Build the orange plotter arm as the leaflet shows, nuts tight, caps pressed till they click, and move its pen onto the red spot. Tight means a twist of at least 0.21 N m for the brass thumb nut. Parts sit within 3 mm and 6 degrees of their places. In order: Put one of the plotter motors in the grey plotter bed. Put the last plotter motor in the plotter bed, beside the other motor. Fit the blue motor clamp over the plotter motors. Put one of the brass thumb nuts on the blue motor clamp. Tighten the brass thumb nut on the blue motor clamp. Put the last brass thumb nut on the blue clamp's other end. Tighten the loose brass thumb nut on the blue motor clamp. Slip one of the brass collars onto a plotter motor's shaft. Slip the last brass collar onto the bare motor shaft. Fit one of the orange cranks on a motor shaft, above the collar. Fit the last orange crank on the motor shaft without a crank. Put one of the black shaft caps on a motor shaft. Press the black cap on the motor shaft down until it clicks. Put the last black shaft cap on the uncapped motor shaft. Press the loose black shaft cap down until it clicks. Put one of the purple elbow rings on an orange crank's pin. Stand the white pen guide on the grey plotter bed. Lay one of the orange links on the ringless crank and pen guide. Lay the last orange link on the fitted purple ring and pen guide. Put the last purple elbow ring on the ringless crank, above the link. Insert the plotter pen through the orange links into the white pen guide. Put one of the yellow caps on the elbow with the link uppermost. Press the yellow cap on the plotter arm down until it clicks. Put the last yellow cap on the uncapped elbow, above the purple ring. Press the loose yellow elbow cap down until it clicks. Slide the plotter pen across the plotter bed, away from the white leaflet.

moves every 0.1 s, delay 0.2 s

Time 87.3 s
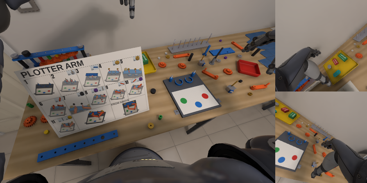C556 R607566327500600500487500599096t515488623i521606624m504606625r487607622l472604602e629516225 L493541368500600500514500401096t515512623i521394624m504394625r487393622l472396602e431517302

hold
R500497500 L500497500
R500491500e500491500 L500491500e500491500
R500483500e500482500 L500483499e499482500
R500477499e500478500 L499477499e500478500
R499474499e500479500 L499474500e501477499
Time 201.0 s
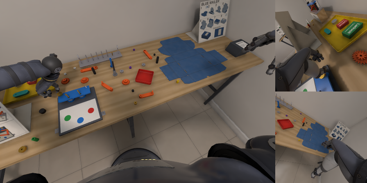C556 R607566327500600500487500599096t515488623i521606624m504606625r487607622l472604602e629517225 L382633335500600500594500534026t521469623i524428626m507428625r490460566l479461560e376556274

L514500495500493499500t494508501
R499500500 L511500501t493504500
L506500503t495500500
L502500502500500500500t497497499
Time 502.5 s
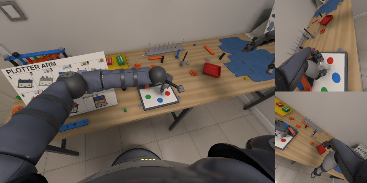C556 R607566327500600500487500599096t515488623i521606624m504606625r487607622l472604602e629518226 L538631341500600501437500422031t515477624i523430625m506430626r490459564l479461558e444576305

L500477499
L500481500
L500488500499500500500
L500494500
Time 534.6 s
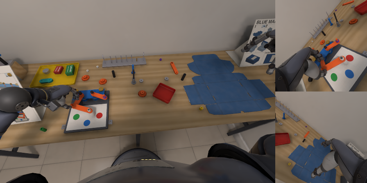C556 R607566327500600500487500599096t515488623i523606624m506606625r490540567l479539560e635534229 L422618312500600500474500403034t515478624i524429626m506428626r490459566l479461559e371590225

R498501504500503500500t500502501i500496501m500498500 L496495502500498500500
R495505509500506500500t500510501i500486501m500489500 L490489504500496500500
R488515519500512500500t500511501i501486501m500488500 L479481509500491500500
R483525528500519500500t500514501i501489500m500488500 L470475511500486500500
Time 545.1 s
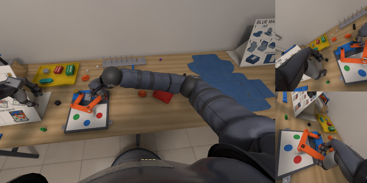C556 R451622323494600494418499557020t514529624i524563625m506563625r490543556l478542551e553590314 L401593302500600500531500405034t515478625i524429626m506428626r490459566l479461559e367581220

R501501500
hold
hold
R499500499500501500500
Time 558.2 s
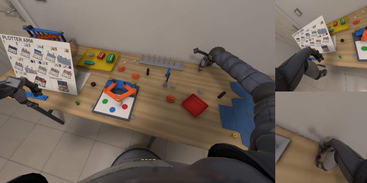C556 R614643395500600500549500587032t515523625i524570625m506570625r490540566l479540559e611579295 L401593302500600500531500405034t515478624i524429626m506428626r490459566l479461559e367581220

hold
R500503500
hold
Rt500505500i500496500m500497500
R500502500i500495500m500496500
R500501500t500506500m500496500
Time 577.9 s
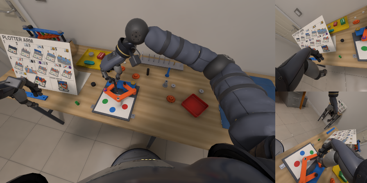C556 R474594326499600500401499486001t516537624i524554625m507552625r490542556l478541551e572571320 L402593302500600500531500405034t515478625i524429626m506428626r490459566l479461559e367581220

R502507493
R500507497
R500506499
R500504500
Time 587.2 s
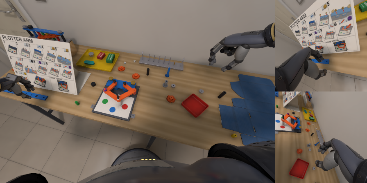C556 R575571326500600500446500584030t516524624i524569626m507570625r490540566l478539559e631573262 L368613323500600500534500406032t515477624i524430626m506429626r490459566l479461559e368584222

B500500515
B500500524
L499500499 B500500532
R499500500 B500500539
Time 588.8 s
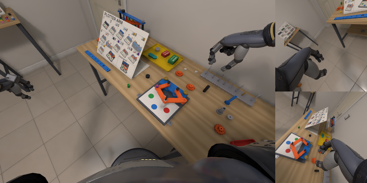C556 R574570326500600500446500584030t516524624i524569626m507570625r490540566l478539559e633572258 L367613322500600500535500406032t515477624i524430626m506429626r490459566l479461559e369584226

B500500577
R500500500 B500500575
B500500572
B500500567
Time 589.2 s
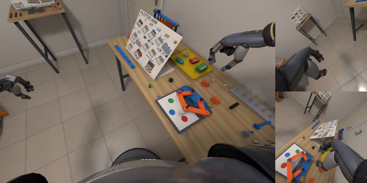C556 R574570326500600500446500584030t516524624i524569626m507570625r490540566l478539559e632572262 L367613322500600500535500406032t515477624i524430626m506429626r490459566l479461559e369585221

B500500561
B500500556
R501500499 B500500550
L501499501 B500500543
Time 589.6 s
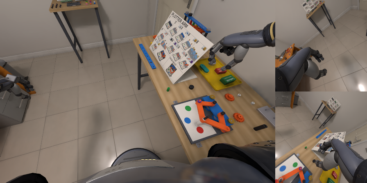C556 R574570326500600500446500584030t516524624i524569626m507570625r490540566l478539559e633572259 L367613322500600500535500406032t515477624i524430626m506429626r490459566l479461559e369585224

B500500535
B500500527
B500500519
R501500500 B500500511
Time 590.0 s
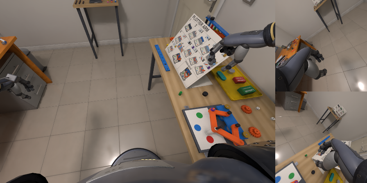C556 R575570326500600500446500584030t516524624i524569626m507570625r490540566l478539559e632572261 L368613322500600500535500406032t515477624i524430626m506429626r490459566l479461559e369584223

R501500499 L501500501 B502500504
B509500500
B521500499
B534500499
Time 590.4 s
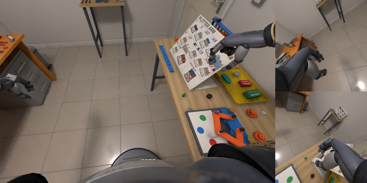C556 R575570326500600500446500584030t516524624i524569626m507570625r490540566l478539559e632572263 L368613323500600500535500406032t515477624i524430626m506429626r490459566l479461559e369584222

B545500499
B554500499
B559500499
B560500498
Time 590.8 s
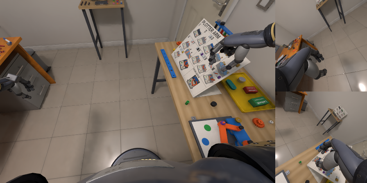C556 R575570326500600500446500584030t516524624i524569626m507570625r490540566l478539559e632573260 L368613323500600500535500406032t515477624i524430626m506429626r490459566l479461559e369585219

B559500498
B555500499
B548500499
B538500499
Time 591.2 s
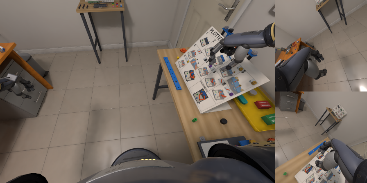C556 R575571326500600500446500584030t516524624i524569626m507570625r490540566l478539559e632572262 L368613322500600500535500406032t515477624i524430626m506429626r490459566l479461559e369584222

B526500499
B512500500
R501498496 B502500498
B499500492
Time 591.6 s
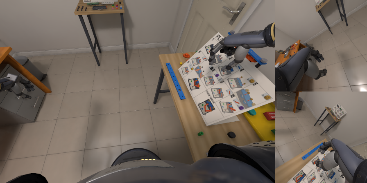C556 R575571325500600500446501584030t516524624i524569626m507570625r490540566l478539559e632572260 L368614322500600499535500406032t515477624i524430626m506429626r490459566l479461559e369584220

B500500483
B500500475
R501502502 L501501503 B500500468
R501501500500501500500 B500500461
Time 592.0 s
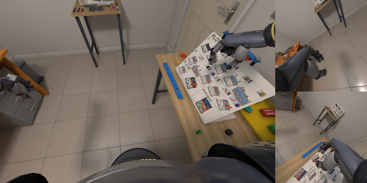C556 R575570326500600500446500584030t516524624i524569626m507570625r490540566l478539559e632572263 L368613323500600500535500406032t515477624i524430626m506429626r490459566l479461559e369585223

R501499498 B500500455
L501499500 B500500448
B500500442
L500500501500501500500 B500500437
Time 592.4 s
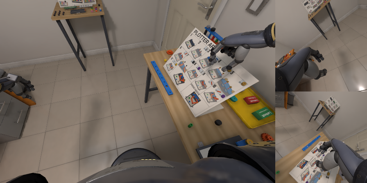C556 R575570326500600500446500584030t516524624i524569626m507570625r490540566l478539559e631573265 L368613323500600500535500406032t515477624i524430626m506429626r490459566l479461559e368585220

B500500433
R501500499 B500500429
L501500500 B500500425
B500500423
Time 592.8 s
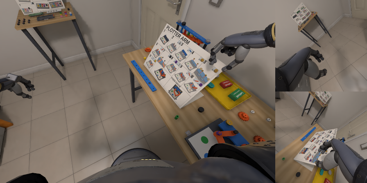C556 R575570325500600500446500584030t516524624i524569626m507570625r490540566l478539559e632573262 L368613323500600500534500406032t515477624i524430626m506429626r490459566l479461559e369584222

B500500421
B500500419
B500500418
B500500419
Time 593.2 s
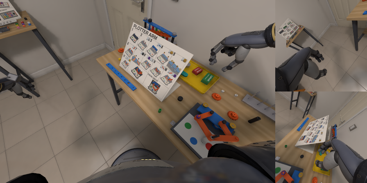C556 R575571325500600500446500584030t516524624i524569626m507570625r490540566l478539559e630573266 L368613323500600500534500406032t515477624i524430626m506429626r490459566l479461559e368584218

B500500420
B500500421
B500500424
B500500427
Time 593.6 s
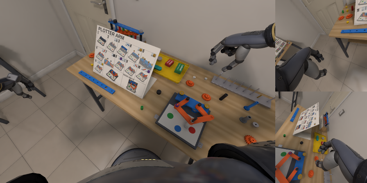C556 R575570325500600500446500584030t516524624i524569626m507570625r490540566l478539559e630573266 L368613323500600500534500406032t515477624i524430626m506429626r490459566l479461559e368584218

B500500431
B500500436
B500500441
L499500499 B500500446
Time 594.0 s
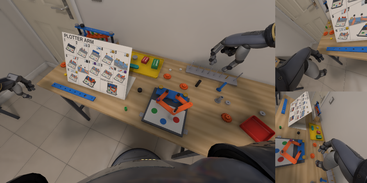C556 R575571325500600500446500584030t516524624i524569626m507570625r490540566l478539559e630573265 L368613323500600500534500406032t515477624i524430626m506429626r490459566l479461559e368584219

B500500452
B500500459
R499500500 B500500466
B500500474
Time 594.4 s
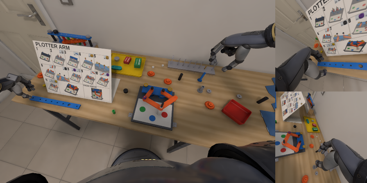C556 R575571325500600500446500584030t516524624i524569626m507570625r490540566l478539559e631573264 L368613323500600500534500406032t515477624i524430626m506429626r490459566l479461559e368584220

L499500499 B500500481
B500500489
R499499501 L499500499500499500500
hold
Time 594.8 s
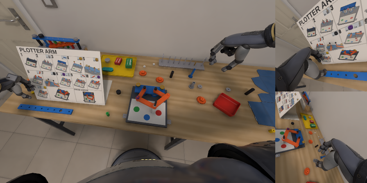C556 R575571325500600500446500584030t516524624i524569626m507570625r490540566l478539559e631573263 L368613323500600500534500406032t515477624i524430626m506429626r490459566l479461559e368584221

hold
hold
hold
L496493502500499500500
L490486505500497500500
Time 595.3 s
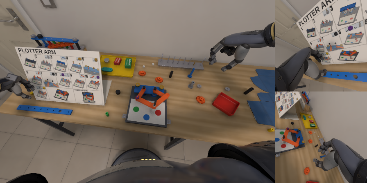C556 R575570326501600500446500584030t516524624i524569626m507570625r490540566l478539559e632572262 L368613323500600500535500406032t515477624i524430626m506429626r490459566l479461559e369584222

L479480511500495500500
L468477518500492500500e496491523
L459483523500490500500e499496530
L455496525500489500500e503502533
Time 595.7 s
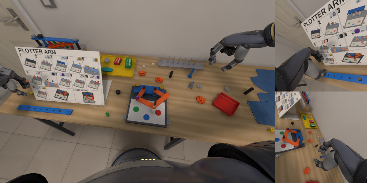C556 R575570326500600500446500584030t516524624i524569626m507570625r490540566l478539559e632572262 L363608325500600500539500408032t515477624i524430626m506429626r490459566l479461559e367581225

L456512524500489500500e506506530
L462526521501490501500
L471540516501492501500e506507515
L481548510501494501500
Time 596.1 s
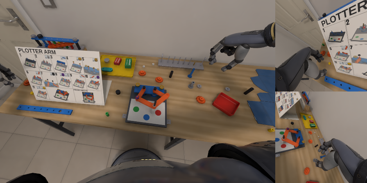C556 R575570326500600500446500584030t516524624i524569626m507570625r490540566l478539559e632572262 L344606336501600499553499415032t515477624i524430626m506429626r490459566l479461559e368581239

L490548505
L497542502
L499528500e501503498
L500514499e497497498
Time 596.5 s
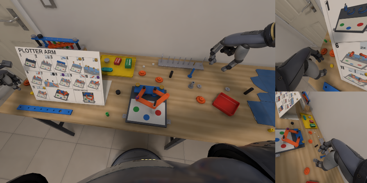C556 R575570326500600500446500584030t516524624i524569626m507570625r490540566l478539559e632572262 L335625341500600500560500420032t515477624i524430626m506429626r490459566l479461559e371585244

L500505499
L501502500500500500500
hold
hold
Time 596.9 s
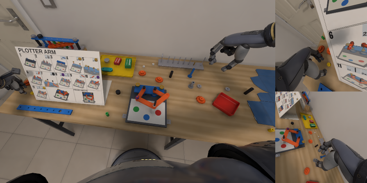C556 R575570326501600500446500584030t516524624i524569626m507570625r490540566l478539559e632572262 L334633341500600500560500420032t515477624i524430626m506429626r490459566l479461559e371586244

hold
L501503502
L501508504
L502515506
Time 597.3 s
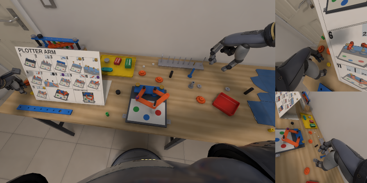C556 R575570326501600500446500584030t516524624i524569626m507570625r490540566l478539559e632572262 L334633341500600500560500420032t515477624i524430626m506429626r490459566l479461559e371586244

L502520507
L501521504499500500500
L500518501
L500512500
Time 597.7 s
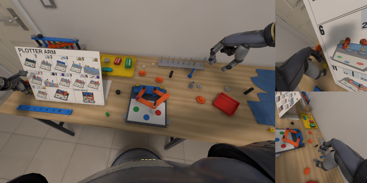C556 R575570326501600500446500584030t516524624i524569626m507570625r490540566l478539559e632572262 L335640344500600500560500420032t515477624i524430626m506429626r490459566l479461559e373588247

L500506500
hold
hold
hold
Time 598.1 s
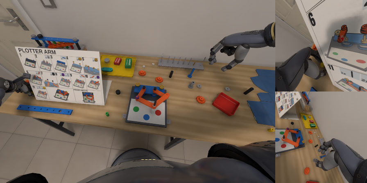C556 R575570326500600500446500584030t516524624i524569626m507570625r490540566l478539559e631572262 L335644344500600500560500420032t515477624i523430625m506430625r490459566l479461559e374590248

Lt500495500i500505500m500505500
L500500500
Lt500495500i500506500m500506500
Lt500495500i500506500m500506500
Lt500495500i500506500m500506500
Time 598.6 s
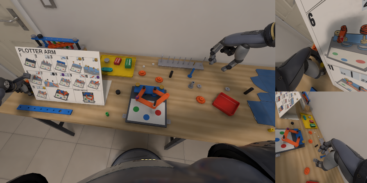C556 R575570326500600500446500584030t516524624i524569626m507570625r490540566l478539559e632572262 L335644344500600499560500420024t515473625i524434626m506434626r490459566l479461559e374590248

Lt500495500i500506500m500506500
Lt500495500i500506500m500506500
Lt500499500i500506500m500501500
Li500506499m500500499
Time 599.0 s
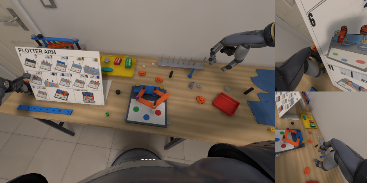C556 R575570326500600500446500584030t516524624i524569626m507570625r490540566l478539559e632572262 L335644344500600499560499420014t515469625i524440626m506440626r490459566l479461559e374590248

L500500499t500493498i500502499m500504498
L500498499t501487496i499503498m500507497r500500498l500500498
L500492500t501486496i499503498r500500497
L500483501i499505498l501500497
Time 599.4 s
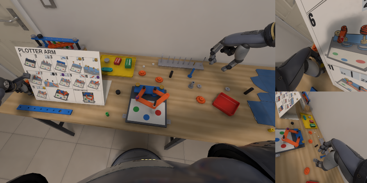C556 R575570326500600500446500584030t516524624i524569626m507570625r490540566l478539559e632572262 L335644343500600499560499420011t515469625i524444626m507441625r490459566l479461559e374590248

L500467500m499507498r500500497
L500453500r500500497l501500498
L500444500t501487496m499508497l500500498
L501442500i498506498r499500497l500500498
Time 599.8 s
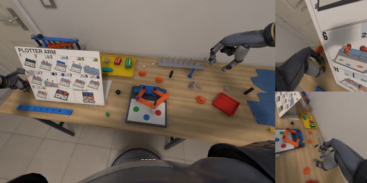C556 R575570326501600500446500584030t516524624i524569626m507570625r490540566l478539559e632572262 L335636344500600499560500420010t515467624i524444625m507441626r491459563l479461557e372587247

L505443499500501500500t501486496l500500498
L512446499500503499500t501485496i498507498m500509496r500500497l500499498
L524452498500505499500r500499497l500499498
L535460497500507500500e497492498
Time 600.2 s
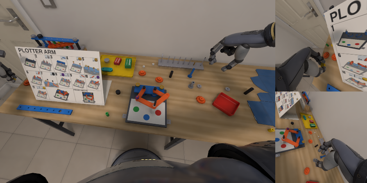C556 R575570326501600500446500584030t516524624i524569626m507570625r490540566l478539559e632572262 L337608343500600500559500420009t515467624i524444625m506442626r490460559l479461554e368578247

L545474497500510500500t502484495m499509496l500499499e499499497
L552487496499512500500
L556496496499513499500r500499499l500499499
L558500496500513499500
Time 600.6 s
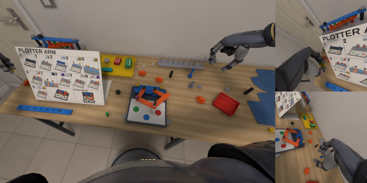C556 R575570326501600500446500584030t516524624i524569626m507570625r490540566l478539559e632572262 L354593342499600500549500413009t515467625i524444626m507442626r490459557l478459552e367574246

L560501495500513499500e503508502
L560501495500513499500e505510507
L560501496500513499500e507510511
L560501496499514499500e508510515
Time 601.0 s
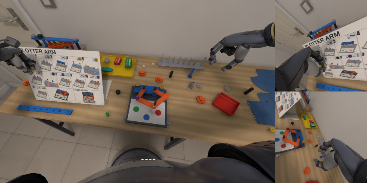C556 R575570326501600500446500584030t516524624i524569626m507570625r490540566l478539559e632572262 L376592340499600500533500406009t516467625i524444626m506442626r490458556l478458551e367575245

L560501496499514500500e510510519
L559500496500513500500e512511522
L559500496500513499500e515512524
L559500495500513499500e517512526
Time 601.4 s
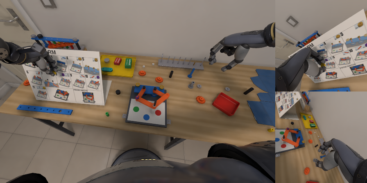C556 R575570326501600500446500584030t516524624i524569626m507570625r490540566l478539559e632572262 L406592338499600500510500401009t516467625i524444626m506442626r490458556l478458551e370580252

L559500495500513500500e520510529
L555500496500512500500e521509529
L533499498500507499500
L510500499
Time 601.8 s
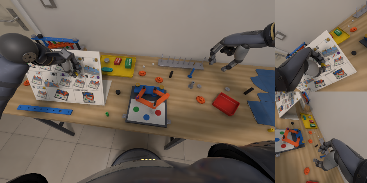C556 R575570326501600500446500584030t516524624i524569626m507570625r490540566l478539559e632572262 L432592336499600500491500400009t516467625i524444626m506442626r490458556l478458551e378585263

hold
hold
hold
hold
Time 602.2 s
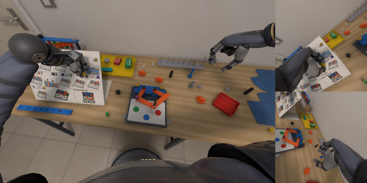C556 R575570326501600500446500584030t516524624i524569626m507570625r490540566l478539559e632572262 L438592336500600500487500401009t516467625i524444626m506442626r490458556l478458551e382586268

L501500501
hold
hold
L525500498500506500500
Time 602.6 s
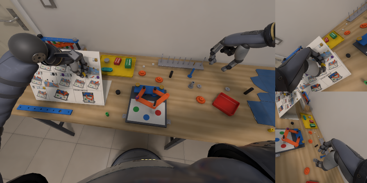C556 R575570326500600500446500584030t516524624i524569626m507570625r490540566l478539559e631572262 L438592336500600500487500401009t516467625i524444626m506442626r490458556l478458551e381586268

L551500496500512500500
L561499496500513500500e526498533
L561500495500513500500e527495532
L559500495500513500500e532498531
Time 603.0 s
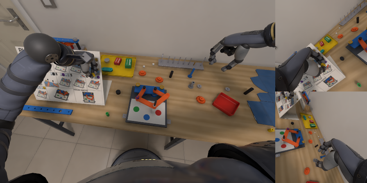C556 R575570326501600500446500584030t516524624i524569626m507570625r490540566l478539559e632572262 L449592335500600500478500402009t516467625i524444626m506442626r490458556l478458551e387587274

L558500495500513500500e537501529
L559499495500513500500e540501527
L560499495500513499500e541500524
L559500495500513499500e541498521
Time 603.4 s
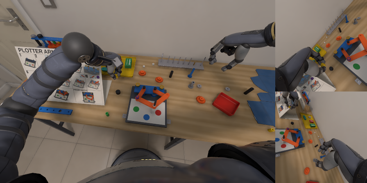C556 R575570326501600500446500584030t516524624i524569626m507570625r490540566l478539559e632572262 L479592333499600500457499410009t516467625i524444626m506442626r490458556l478458551e401586288

L559500495500513500500e538489521
L559499495501513499500e531474522
L558500495501513499500t501485495i498507497r499499499e531474519
L556504496500513499500e537484514
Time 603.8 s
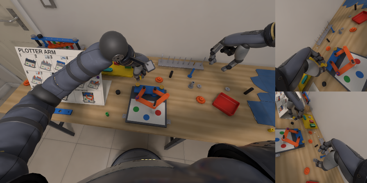C556 R575570326501600500446500584030t516524624i524569626m507570625r490540566l478539559e632572262 L506592330499600500439499421009t516467625i524444626m506442626r490458556l478458551e419583298

L554510496500512499500e535487510
L546522496500510499500e529495505
L537533497500508499500e522502501
L525537498500506499500e511500501
